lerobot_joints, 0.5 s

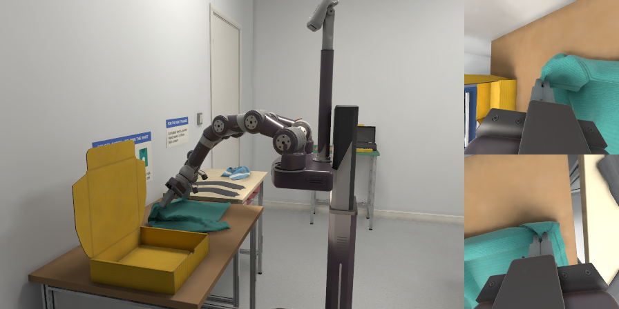R joints -5 74 15 41 -2 37 6, 652 -145 53, 22 0 -98, 0 -100 0, 5. L joints -17 64 22 58 -70 45 59, 622 173 96, 40 57 -71, -9 -75 -66, 4. Torso joints 764. Base. Camera -119 1541 580, 29 -94 -16, -96 -29 0
{"right_j1.pos": -4.6, "right_j2.pos": 73.9, "right_j3.pos": 15.2, "right_j4.pos": 40.6, "right_j5.pos": -1.5, "right_j6.pos": 37.4, "right_j7.pos": 6.0, "right_grip.pos": 5, "left_j1.pos": -17.0, "left_j2.pos": 63.8, "left_j3.pos": 21.7, "left_j4.pos": 58.3, "left_j5.pos": -70.0, "left_j6.pos": 45.3, "left_j7.pos": 58.7, "left_grip.pos": 4, "t1.pos": 763.7, "forward.pos": 0.0, "left.pos": 0.0, "turn_left.pos": 0.0}

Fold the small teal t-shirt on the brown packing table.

{"right_j1.pos": -4.6, "right_j2.pos": 74.6, "right_j3.pos": 15.4, "right_j4.pos": 40.6, "right_j5.pos": -1.7, "right_j6.pos": 37.3, "right_j7.pos": 6.1, "right_grip.pos": 7, "left_j1.pos": -17.6, "left_j2.pos": 63.1, "left_j3.pos": 26.0, "left_j4.pos": 59.6, "left_j5.pos": -71.6, "left_j6.pos": 43.6, "left_j7.pos": 68.2, "left_grip.pos": 0, "t1.pos": 763.7, "forward.pos": 0.1, "left.pos": 0.0, "turn_left.pos": 0.0}
